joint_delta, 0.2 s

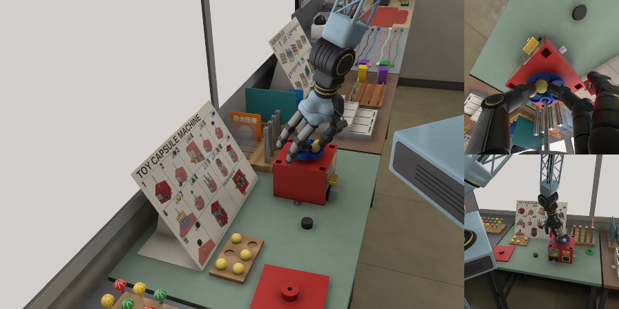R joints 9 45 30 129 -98 24 17, 580 151 173, 22 0 -98, -1 100 0, 20, tips 0 -23 175, 30 95 176, 0 20 177, -30 97 176. Torso joints 695. Camera -342 672 785, 82 -24 -52, -32 -94 -7

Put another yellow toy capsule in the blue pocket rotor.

R500509500501465504533486t500502499i500500500m500495499r500499500
